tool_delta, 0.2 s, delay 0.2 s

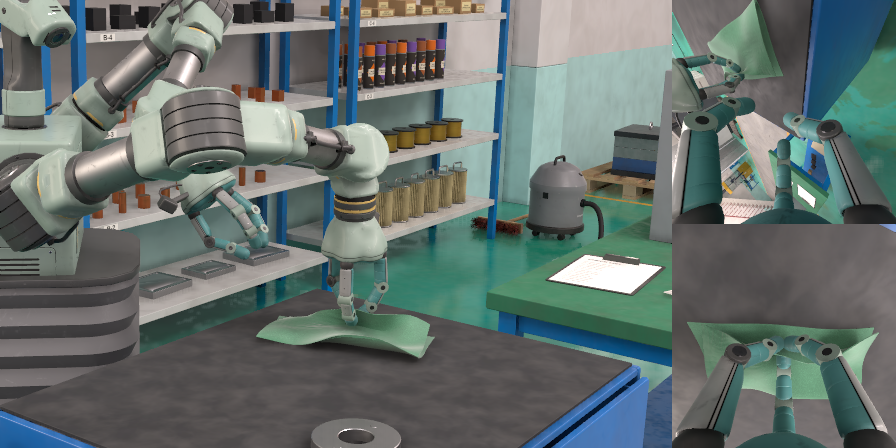R 41 503 1554, 3 100 10, 68 5 -73, 2, tips 0 -8 147, 7 4 146, -10 5 147. L -124 439 1668, 60 76 -24, -78 62 -1, 43, tips 0 8 147, 39 -23 147, -31 -18 146. Camera 1637, 1 23 97, 100 -3 0

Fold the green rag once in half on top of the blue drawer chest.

R499491505500500500498t500502499i498499499m505497497 L500500500500500500499t500500500i501501500m500500500
